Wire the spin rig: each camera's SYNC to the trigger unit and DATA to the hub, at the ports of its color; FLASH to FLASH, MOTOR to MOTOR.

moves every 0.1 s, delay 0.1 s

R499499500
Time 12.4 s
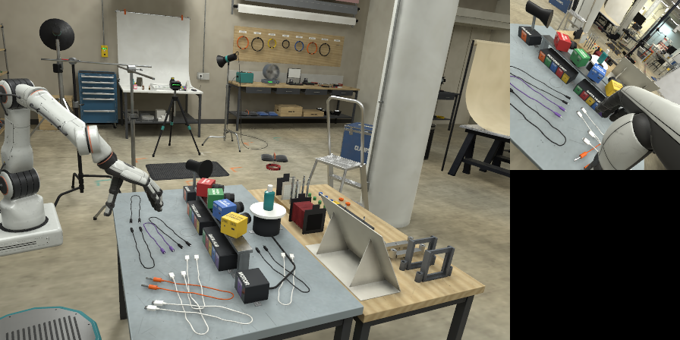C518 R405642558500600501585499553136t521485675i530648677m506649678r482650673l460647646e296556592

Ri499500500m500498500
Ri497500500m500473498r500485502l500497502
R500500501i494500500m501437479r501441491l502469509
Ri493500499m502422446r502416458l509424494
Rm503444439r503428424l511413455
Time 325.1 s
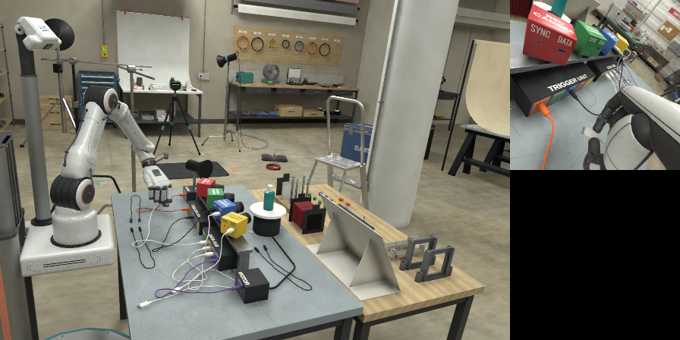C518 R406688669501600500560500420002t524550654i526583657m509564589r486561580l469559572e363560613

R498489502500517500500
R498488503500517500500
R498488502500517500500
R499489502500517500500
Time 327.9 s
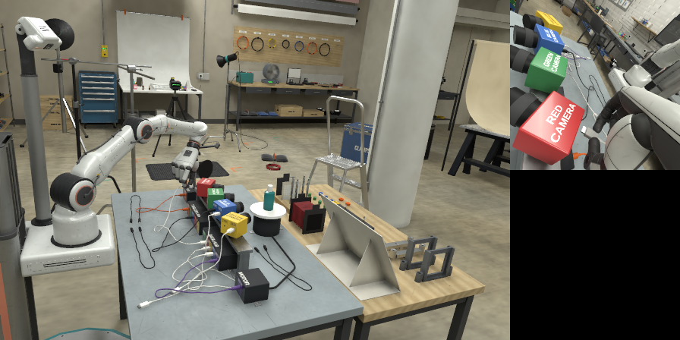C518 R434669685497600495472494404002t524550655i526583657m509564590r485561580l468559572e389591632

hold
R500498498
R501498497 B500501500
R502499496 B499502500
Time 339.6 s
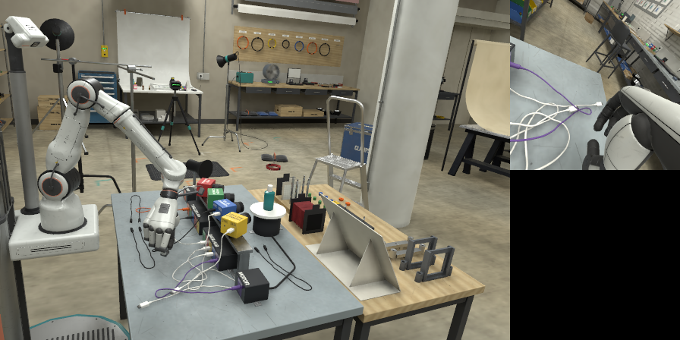C518 R436685552500600501491501400007t524546655i525588657m509561605r486557594l469555584e359551586

R504509446499498500500
R504508449
R503507459498499499500
R502505470498499499500
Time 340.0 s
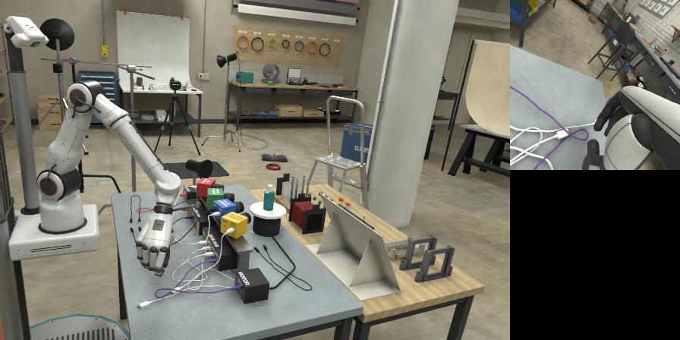C518 R437690530499600502493502400007t524546655i525588657m509561605r486557594l469555584e363553579

R502502484498499499500
R501500494
hold
hold
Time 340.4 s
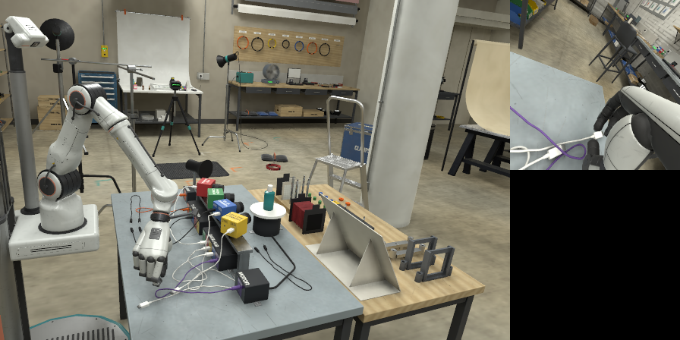C518 R437691524500600501494501400007t524546655i525588657m509561605r486557594l469555584e364554577

hold
R500499500
R500499501
hold
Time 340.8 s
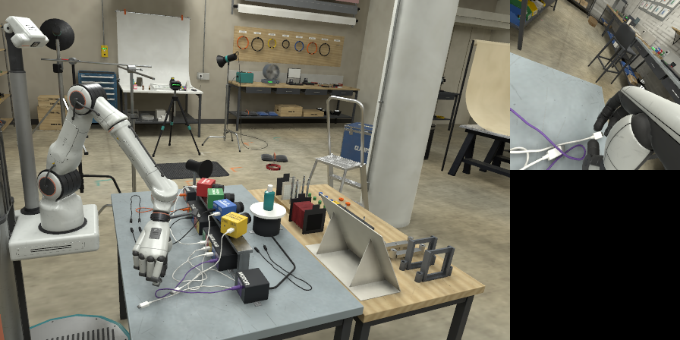C518 R437691524501600500494500400007t524546655i525588657m509561605r486557594l469555584e364554578

R500499501
hold
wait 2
R499505503500496500500
R499510506500493500500
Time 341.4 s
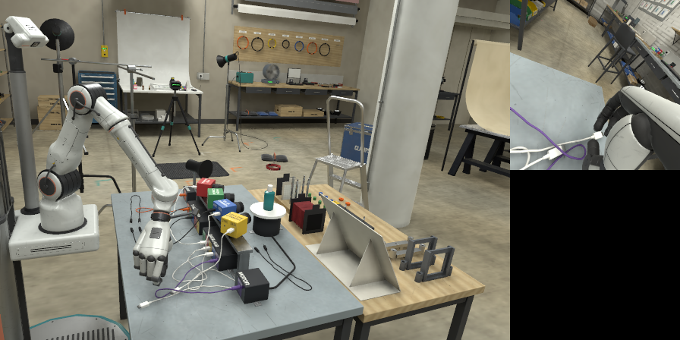C518 R438691524501600500495500400007t524546655i525588657m509561605r486557594l469555584e364554578

R499513509500491500500
R499514510500490500500
R499516510500490500500
R499516509500490500500
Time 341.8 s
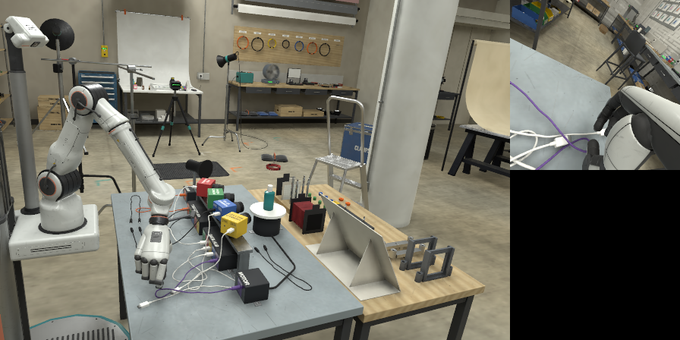C518 R438697528500600500509500400007t524546655i525588657m509561605r486557594l469555584e365554578

R498517508500491500500
R498516506500494499500
R499514504500497499500
R500511501
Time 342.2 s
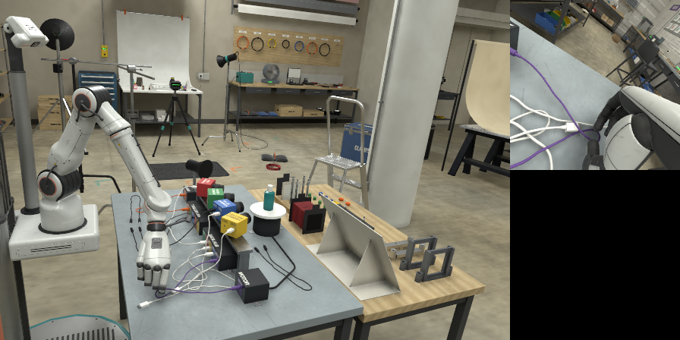C518 R437704531500600500521500402007t524546655i525588657m509561605r486557594l469555584e369556577

R499506500
hold
hold
hold
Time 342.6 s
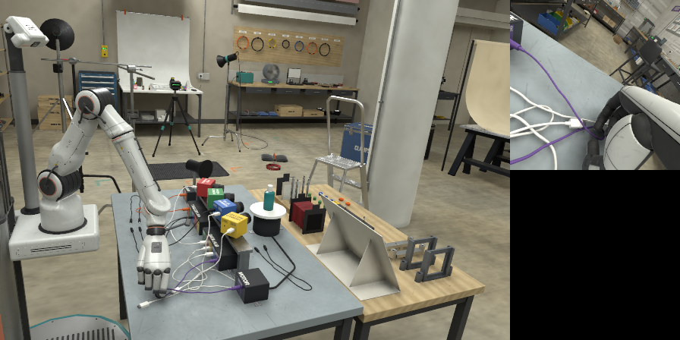C518 R437707531500600500521500402007t524546655i525588657m509561605r486557594l469555584e370557577

Rt500504500i500497500
Rt500507500i500495500
hold
Ri500495500
R500500500t500502500i501495500
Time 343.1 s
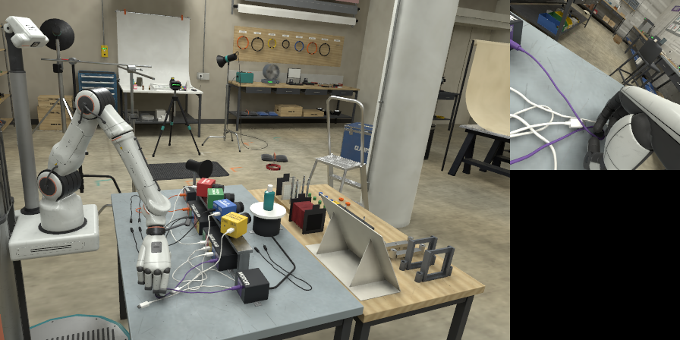C518 R437707531500600500521500402000t524552655i525584657m509561605r486557594l469555584e370557577

Rt500502500i501495500
Rt500503500i501495500
Rt500504500i500495500
Rt500504500i500495500
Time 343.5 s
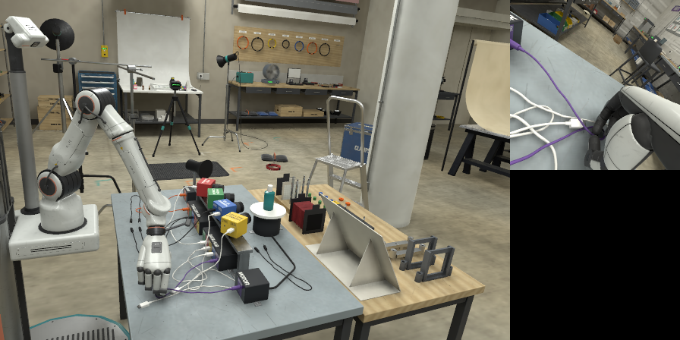C518 R438707531500600500521500402000t524555655i526578657m509561605r486557594l469555584e370557577

Rt500505499i500494499
Rt500506499i501494498
Rt500502498i500498498
Rt502511493i503489493m500501498r500500498l501500498
R499497500t503521488i504480487m500500496r500500496l501501496
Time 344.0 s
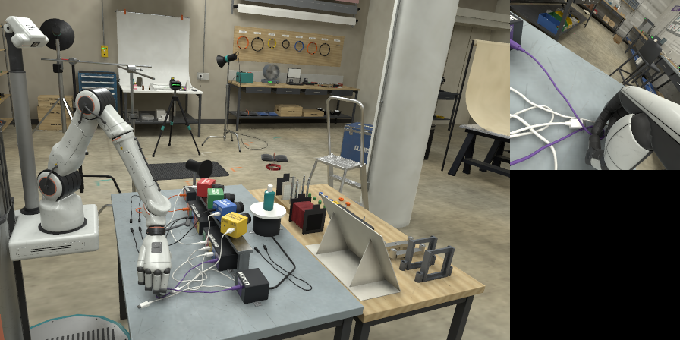C518 R438707531500600500521500402000t524557655i527576657m509561605r486557594l470555584e370557577

R499489500t504527483i505474482m500500495r500500496
R500480500i504476484m500500495r500500496l501501496
R501473500m500500495r500500496l501501497
R503471498m500500496r500500496l501501497
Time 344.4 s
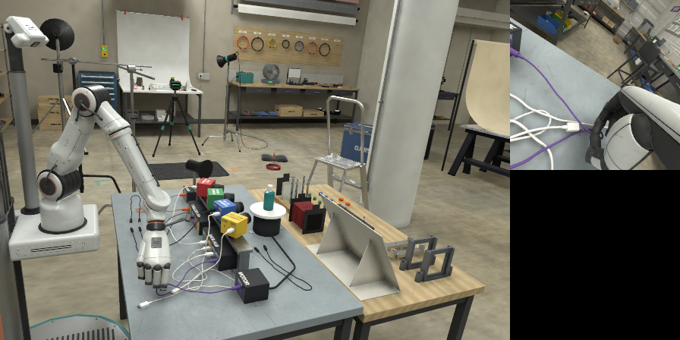C518 R438699531500600499521499402000t525559654i527573656m509562598r486557588l470557579e364554578

R514476491501498500500m500500496r500501496l500501497
R525482483501496500500m500500496r500501496l500501497
R533490477500495500500m500500496r500501496l500501497
R538495475499495500500m500500496r500501496l500501497
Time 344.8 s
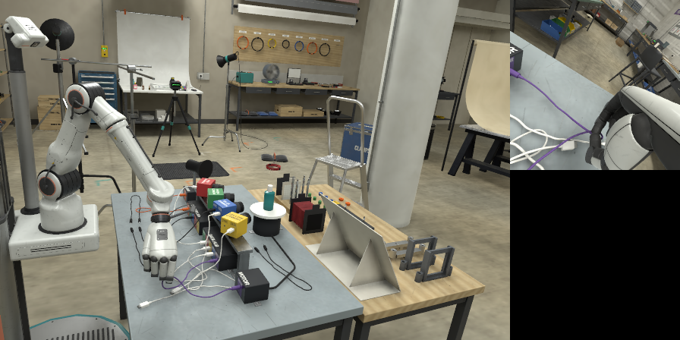C518 R447691524500600500526500403000t525559654i527574656m509562593r486558583l470558575e364554576

R538498475500495500500m500501497l500501497
R539498474500494499500r499502498
R538497474499494499500m500502498
R539498474499495499500r499502499
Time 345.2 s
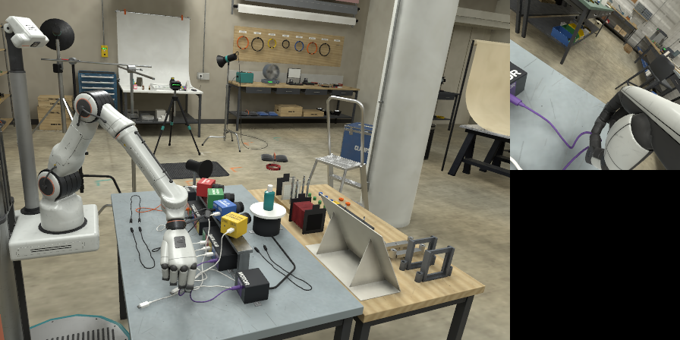C518 R464691512499600501534501406000t525559654i527574656m509563590r486559580l469559572e374560570

R536502477499496499500r500502499
R531507479499496498500
R521515486499497498500
R510522493
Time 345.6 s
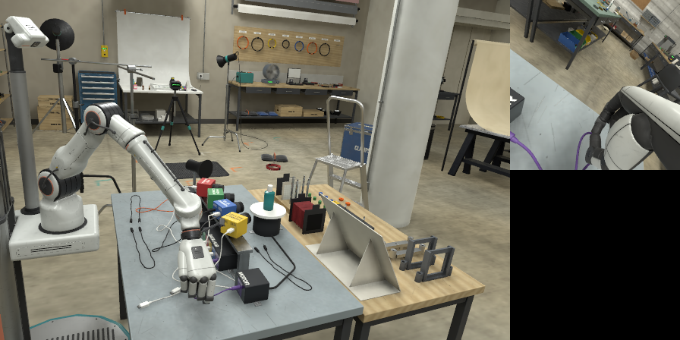C518 R477694502499600501540501408000t525559654i527574656m509564589r486561580l469559572e383569564

R503524498
R500523500
R499521501
R498518501
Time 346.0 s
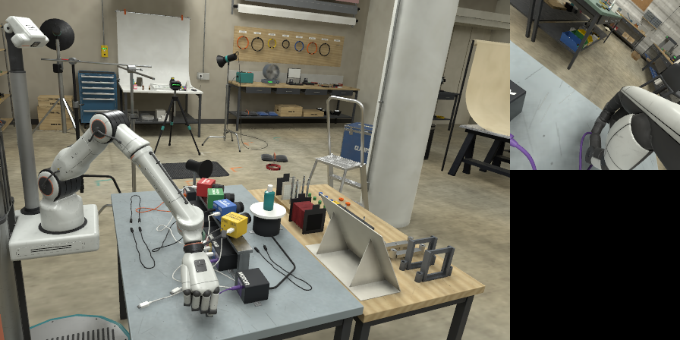C518 R478705502500600500539500408000t525559654i527574656m509564589r486561580l469559572e388574562

R499510501
hold
hold
hold
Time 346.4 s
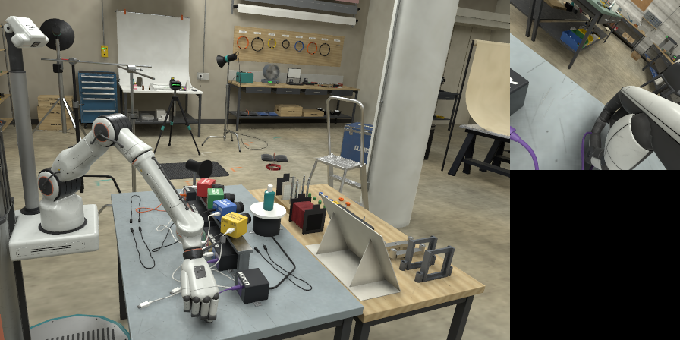C518 R478707502500600500539500408000t525559654i527574656m509564589r486561580l469559572e389575561

hold
hold
R498498500
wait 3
Rt503522486i504480486m500500501r499500500l500500501
Rt501507494i501494494m500497505r500498506l501498505
Rt500489501i499511499m499498513r500496512l501497510
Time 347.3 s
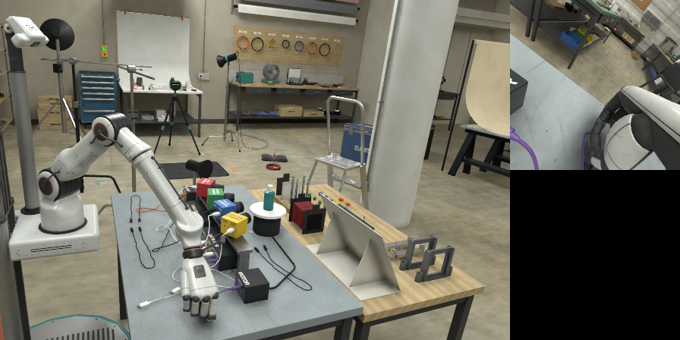C518 R478707502500600500539500408000t525559654i527574656m509564589r486561580l469559573e389575561

Rt500483501i498518501m500499510r500498508l501498507
Rt500481502i498519502m500500506l500499503
Rt499489501i498511502m500500503r500500503l500500502
Rt499497500i499502500m500500505r500500503
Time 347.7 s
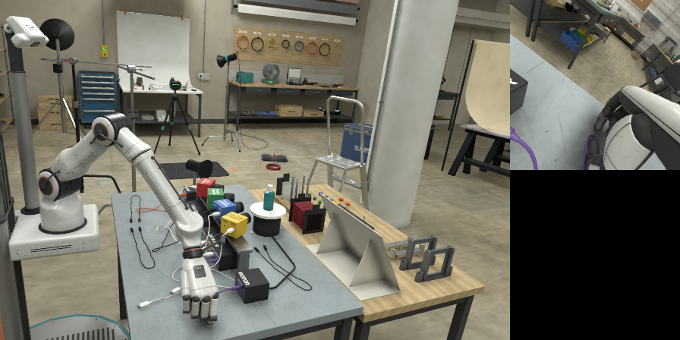C518 R478707502500600500539500408014t525542655i525592656m509562600r486558589l469556581e389575561

Rt500501500r500500503l500500502
Ri500498500r500500502l501500502
Rr500499502
hold
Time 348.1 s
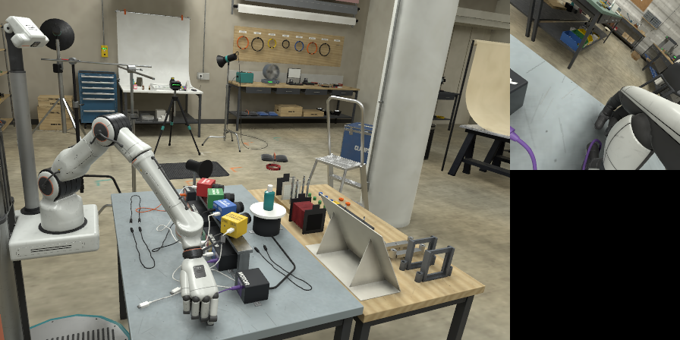C518 R478707502500600500539500408014t524541655i524592657m509562605r486557594l470556584e389575561

Rl500499501
R499495501
R499488501
R499481501
R499477500
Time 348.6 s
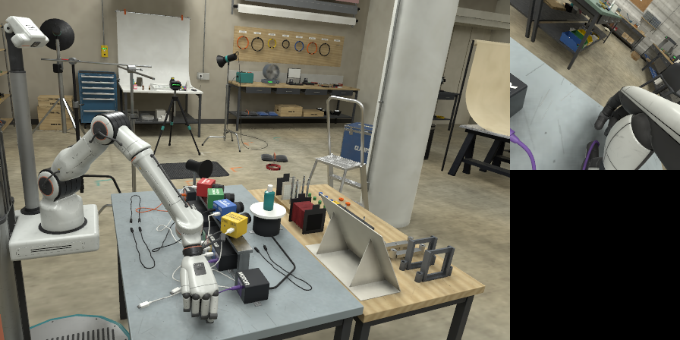C518 R478703502500600500539500408014t524542655i524592657m509562605r486557594l469555585e387573562

R499477500
R499480500
R499487501
R499494501
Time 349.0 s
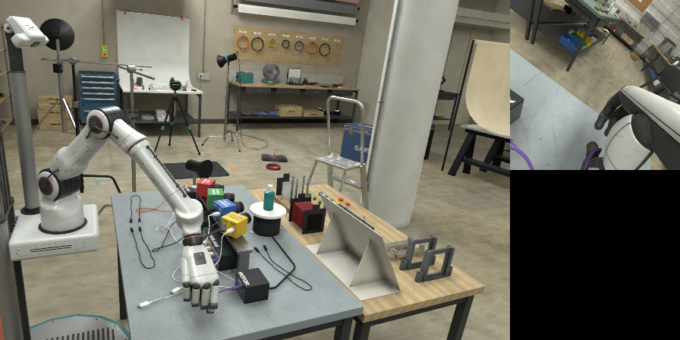C518 R478695502500600500539500408014t524542655i524592657m509562605r486557594l469555585e384569564

hold
hold
R499493499502500501500t499494500i499505500
R500489499504500502500t498489502i498511502
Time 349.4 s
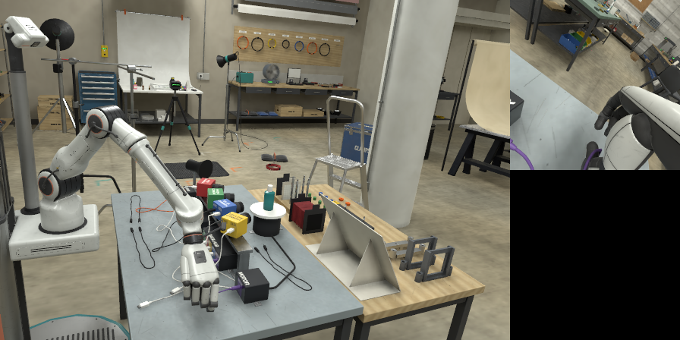C518 R478694502500600501539501408015t524541655i524593657m509562605r486557594l469555585e383569563

R500490499506500503500t496485511i497516512
R500495499508500504500t498485519i498512518
R500498498509500504500t499489517
R500499498510499504500i500504507
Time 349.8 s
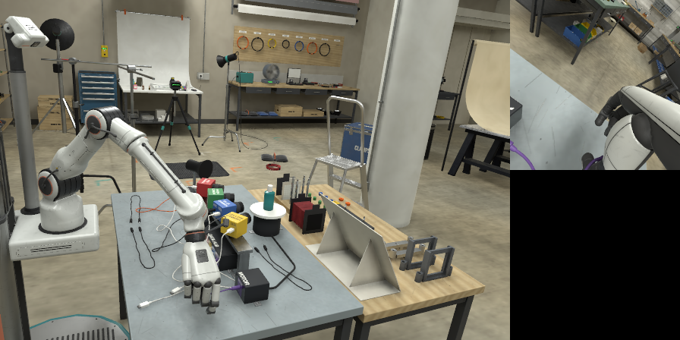C518 R478692502495599512539513409043t521522673i521610674m509562605r486557594l469555585e384570561

R500499498510500505500
R500498498510500505500t500496501
R500499498511500505500t500499500
R500500498511500504500t500501500
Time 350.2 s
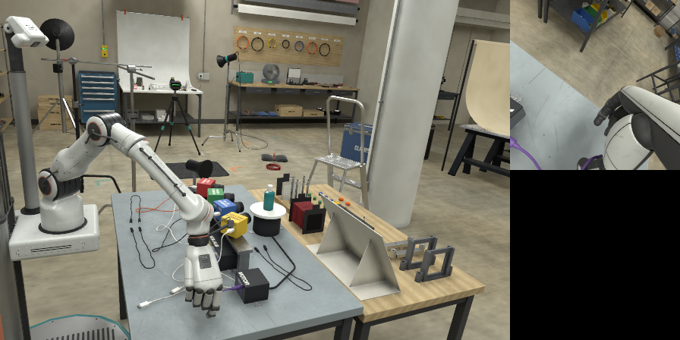C518 R478691502488595528538531413047t521518676i521612676m509562605r486557594l469555585e387576556

R500500498510500504500
R499500498510500505500
R500500498510500505500
R500500498510500505500
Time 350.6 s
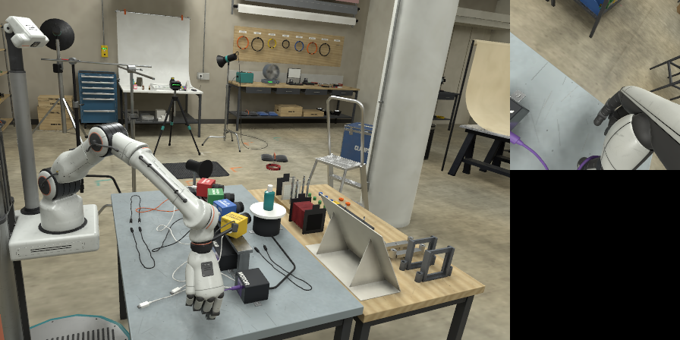C518 R478692502482589542535546419045t521521676i521612676m509562605r486557594l469555585e391583550

R500500498509500504500
R500500499508500503500
Rt500500499
hold
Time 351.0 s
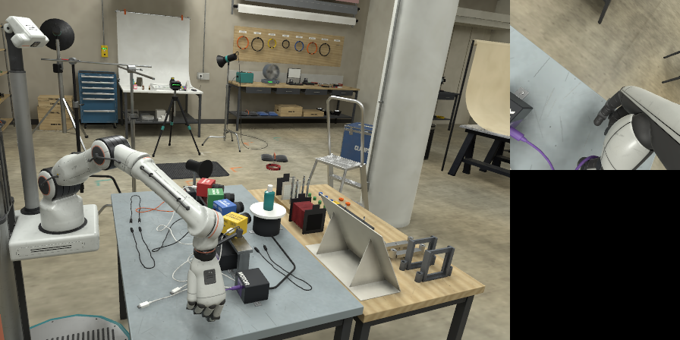C518 R478692502478582552533557424045t521521676i521612676m509562605r486557594l469555585e393591546

R498498500500500500500
Rt500501499
R499499500t501502499
Rt501503498
Rt499503499
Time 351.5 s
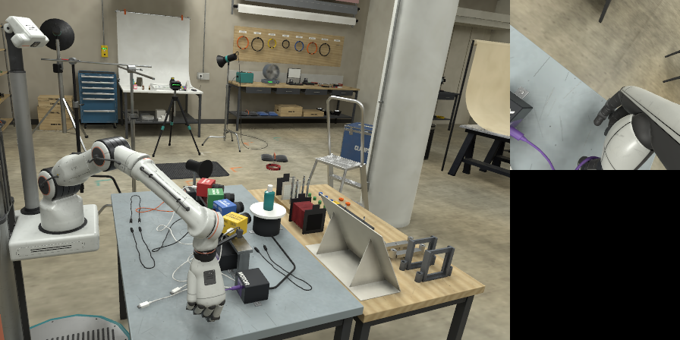C518 R478692502478582552533557425042t522523673i521612676m509562605r486557594l469555585e393591546

Rt497503499
Rt496503499
hold
Rt499503500
hold
R498498502t502499500i500497495
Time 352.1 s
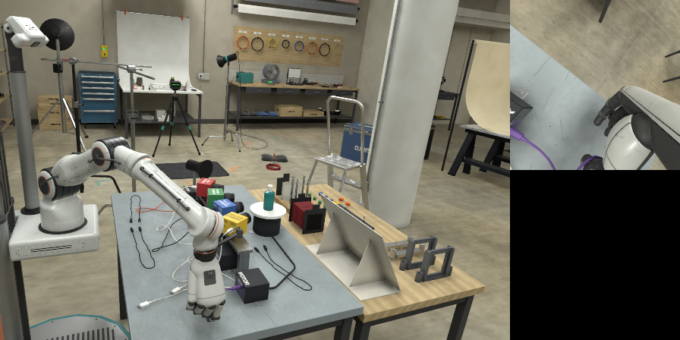C518 R478692502478582552533557424039t519527673i521612676m509562605r486557594l469555585e394591546

R495492508t503500495i501491485
R492486515t503504486i502489481
R490483519496500498500t503506483i502490487
R491484517492500496500t502508487i502490494
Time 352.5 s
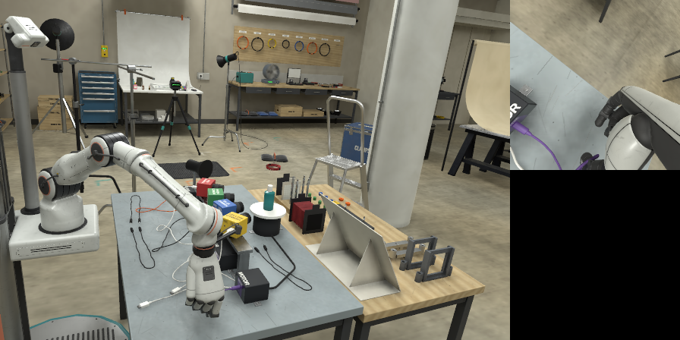C518 R476688506478583551533556424030t522530664i523601659m509562605r486557594l469555585e390583550

R493487513489500495500t502509494i501492499
R495491507487500495500t501508499
R497494505487499494500
R498494504487499493500t499498501i501495498m500500499r500500498l501500499
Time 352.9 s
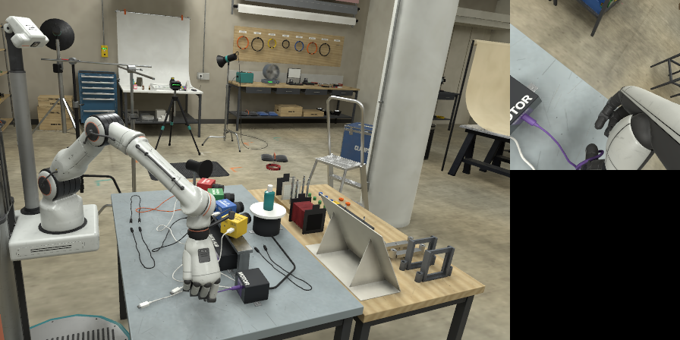C518 R474684510485592536537539416016t524540655i524592656m509562605r486557594l469555585e383570559

R498495504486500494500t500499500i500499500m499500501r500500499l501500500
R497495503486500494500t500501498i500498499m499500500
R497495504486500494500t501510496i501492497m500500497r500501497l500501498
R497495504487500494500t501502500i500501501m500500501r500500501l500500501
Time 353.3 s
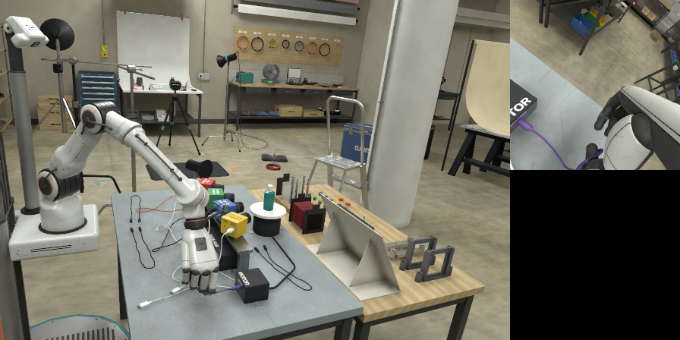C518 R474683510493599516539517410014t524541654i525590656m509562605r486557593l470555584e377564566

R498496504489500495500m500500501r500500501l500500501
R499498503492500496500
R500498501495500497500
R499499501
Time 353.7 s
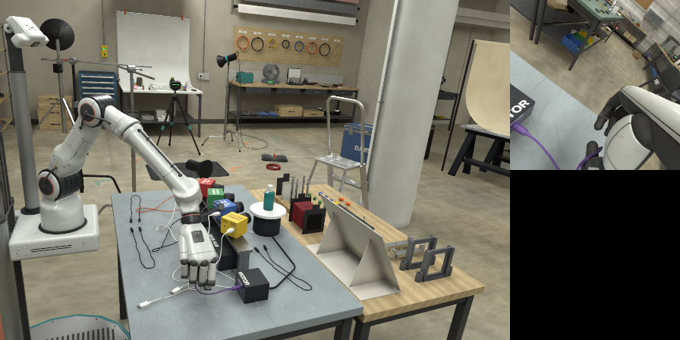C518 R474681510500600501540501408013t525542655i525591657m509562605r486557594l470555585e375561570

hold
hold
R500502497503500502500t499498500i499502500
R501504494505500503500t499492500i499508500
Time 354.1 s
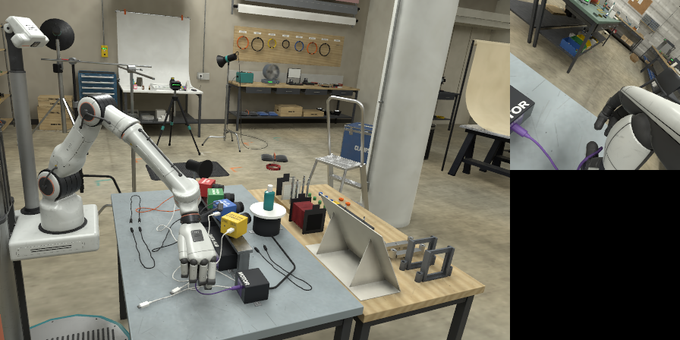C518 R474682510500600501540500408013t525542655i525591657m509562605r486557594l470555585e376562569

R501505493506500503500t497487505i497513505
R501505493507500503500t495486514i497516515
R501505493507500503500t498486519i498516520
R502505493507501503500t502485516i500513514
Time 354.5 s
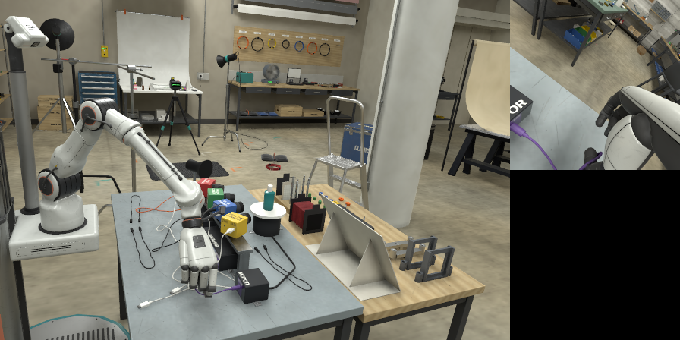C518 R475684508495599511540512409036t521527665i521608668m509562605r486557594l470555585e379565565

R502505493506501503500t501489508i500508506
R502506493506500503500i500504501
R501506493507500503500t501498500
R501506493507500503500t502499500
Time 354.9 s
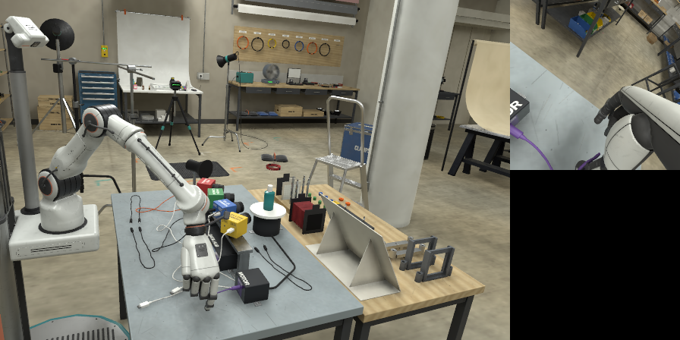C518 R476687505490597521539523411054t522515677i521619678m509562605r486557594l470555585e383570560

R502505493507500503500t499499500
R502505493506500502500t498500500
R501506493506500502500
R501506494507500503500
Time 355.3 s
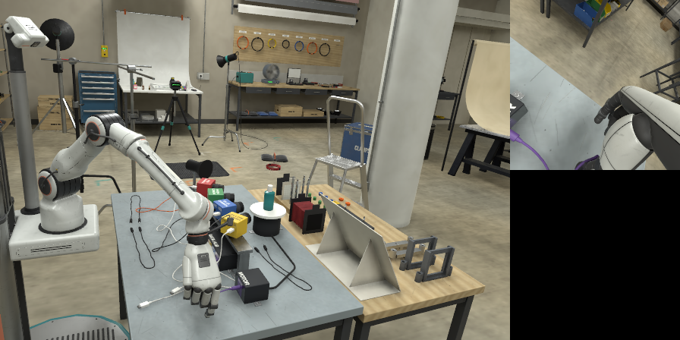C518 R477690502487594531538534414056t521514676i521619678m509562605r486557594l470555585e387576555

R502506493507500503500
R502506494507500503500
R501505494506500503500
R501504495505500502500
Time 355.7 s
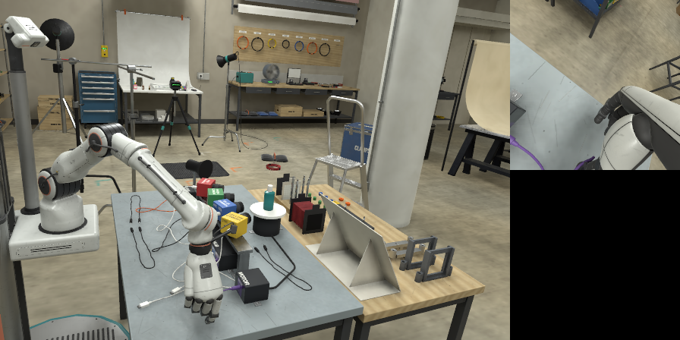C518 R477693500482589541536545418055t521514676i521619678m509562605r486557594l470555585e391584549

R500502497503500501500
hold
hold
R499497501
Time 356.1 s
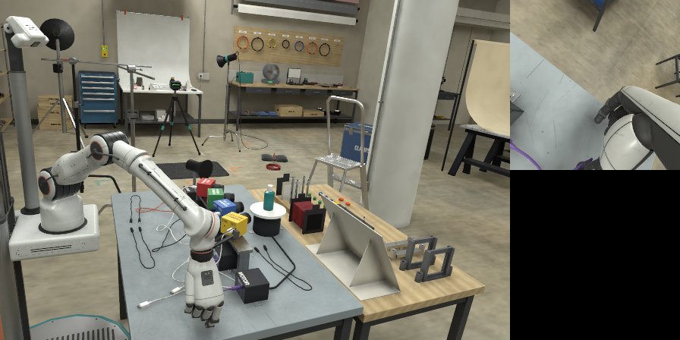C518 R478694499481587544535548420055t521514676i521619678m509562605r486557594l470555585e392586547

R498490502
R498481503
R498475503
R498473503
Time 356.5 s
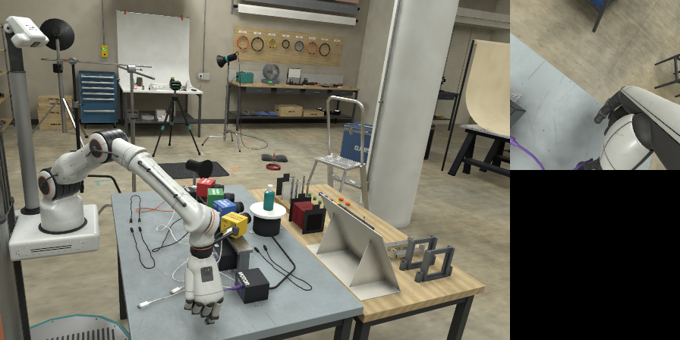C518 R477689500481588544535548420055t521514676i521619678m509562605r486557594l470555585e390583549

R498472503
R498472503
R497472504
R497473504
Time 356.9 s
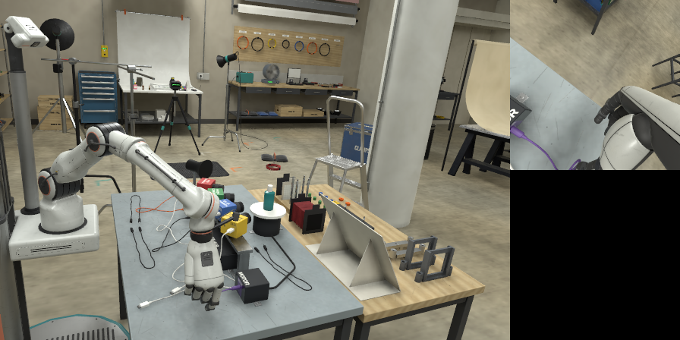C518 R477677501481588544535548420055t521514676i521619678m509562605r486557594l470555585e387579551

R498473503
R498473503
R498474503
R498479503
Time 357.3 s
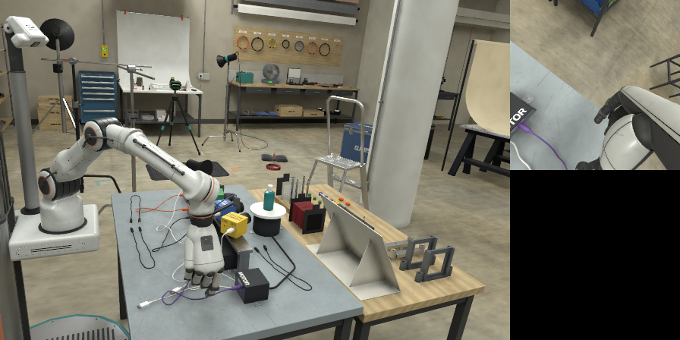C518 R476665502481588544535548420055t521514676i521619678m509562605r486557594l470555585e385576553

R498489502
R499496501
hold
hold
